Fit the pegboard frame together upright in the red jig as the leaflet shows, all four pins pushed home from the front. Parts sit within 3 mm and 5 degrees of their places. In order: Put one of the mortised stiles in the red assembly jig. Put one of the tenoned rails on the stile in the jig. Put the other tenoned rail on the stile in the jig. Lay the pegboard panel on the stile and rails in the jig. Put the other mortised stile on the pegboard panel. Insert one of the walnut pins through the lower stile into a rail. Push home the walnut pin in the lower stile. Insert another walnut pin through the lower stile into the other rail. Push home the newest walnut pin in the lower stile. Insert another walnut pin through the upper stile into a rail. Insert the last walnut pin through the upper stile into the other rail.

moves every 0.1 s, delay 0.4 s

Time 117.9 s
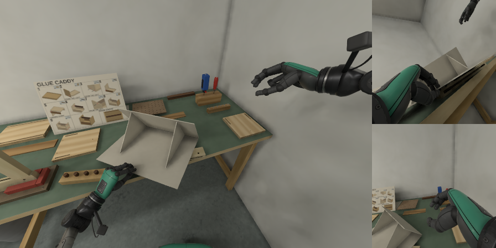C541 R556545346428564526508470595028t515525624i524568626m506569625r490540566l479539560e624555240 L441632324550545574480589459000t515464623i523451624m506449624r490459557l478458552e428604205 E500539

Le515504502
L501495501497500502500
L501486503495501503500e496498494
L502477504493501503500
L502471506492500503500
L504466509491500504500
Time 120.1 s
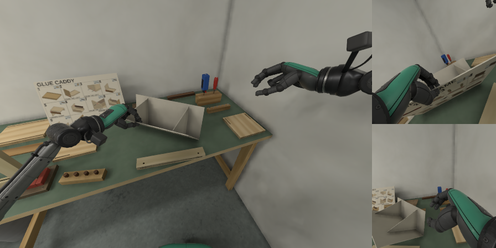C541 R556545346428564526508470595028t515525624i524568626m506569625r490540566l479539560e624555240 L452582352539581544470556423000t516462623i524450624m506450624r490457556l478458551e391586242 E500539

hold
hold
L504494513495500501500
L509487526491499503500
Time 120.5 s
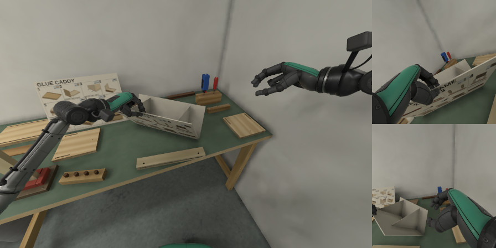C541 R556546346428564526508470595028t515525624i524568626m506569625r490540566l479539560e624555240 L454578358537584539469550419000t516462623i524450624m506450624r490457556l478458551e392585252 E500539

L511484533489498504500
L511486531490498504500
L510486530490497504500
L510486529490497503500t502467482i495517491
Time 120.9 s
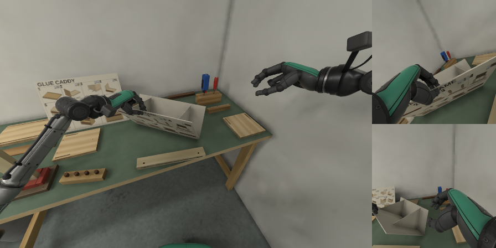C541 R556545346428564526508470595028t515525624i524568626m506569625r490540566l479539560e624555240 L455576362535587534469545416000t516462623i524450624m506450624r490457556l478458551e395583260 E500539

L510484529490496503500
L509481527490495504500
L509478525489494504500
L508478521488494504500
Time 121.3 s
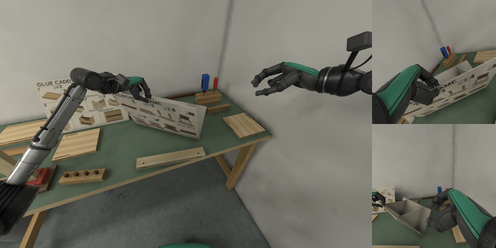C541 R556545346428564526508470595028t515525624i524568626m506569625r490540566l479539560e624555240 L459570374530593521470530410000t515462623i523450624m506450624r490457556l478458551e403576278 E500539

L506481515489493503500t502469483m499518488
L502486508491491502500t502470484i495520489
L498493499492488502500
L493496490494486501500
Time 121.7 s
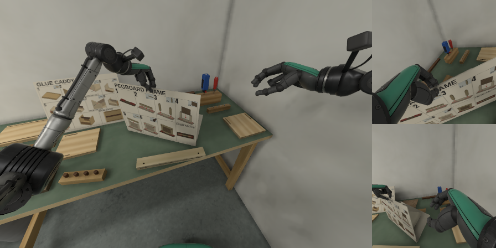C541 R556546346428564526508470595028t515525624i524568626m506569625r490540566l479539560e624555239 L463563383524597507475513404000t515460622i523449625m506450625r490457556l478458551e414564292 E500539

L491499482495485501500
L488499478495484500500
L488500477496485500500t502469484i495518490
L488500478497486500500
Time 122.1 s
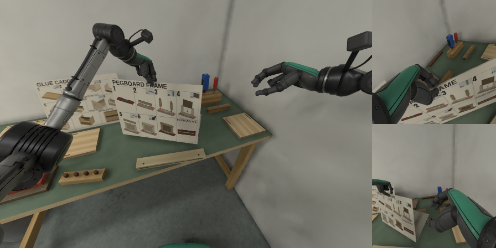C541 R556546346428564526508470595028t515525624i524568626m506569625r490540566l479539560e624555239 L462560383521598498490500400000t515461622i523450625m506449625r490457556l478458551e418558295 E500539

L489501480497488500500
L490502481497489500500
L490504482497490500500
L490506482498490500500
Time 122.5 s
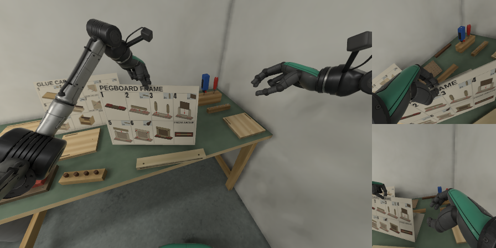C541 R556545346428564526508470595028t515525624i524568626m506569625r490540566l479539560e624555240 L458560375521598498512495401000t515461622i523449625m506449625r490457556l478458551e413561292 E500539

L491507482499491499500
L493507483499492499500
L495504490499495500500
hold
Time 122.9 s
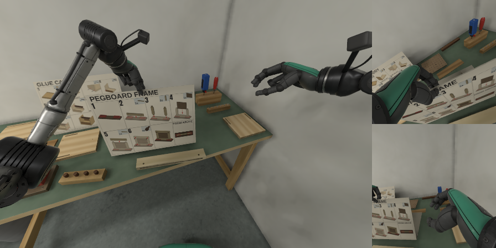C541 R556546346428564526508470595028t515525624i524568626m506569625r490540566l479539560e624555239 L453562367522598498527492404000t515461622i523450625m506449625r490457556l478458551e409564289 E500539

hold
L501499500
hold
hold
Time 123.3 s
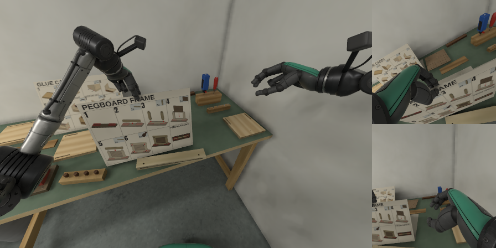C541 R556545346428564526508470595028t515525624i524568626m506569625r490540566l479539560e624555240 L451565363522597499534492406000t515461622i523450625m506449625r490457556l478458551e407567286 E500539

L500498499m499519487
L500497499
hold
L500498499
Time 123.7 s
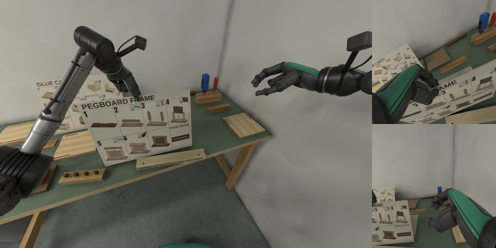C541 R556545346428564526508470595028t515525624i524568626m506569625r490540566l479539560e624555239 L452565363522597499534491406000t515461622i523450625m506449625r490457556l478458551e407567286 E500539

hold
hold
L497498507500499500500t502470484
L495498514
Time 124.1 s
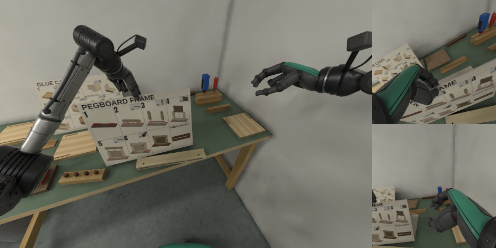C541 R556546346428564526508470595028t515525624i524568626m506569625r490540566l479539560e624555239 L452564363522597499534491406000t515461622i523450625m506449625r490457556l478458551e407567286 E500539

L494501517500498500500
L494506516500498500500
L496511512499498500500
L497512508498499499500
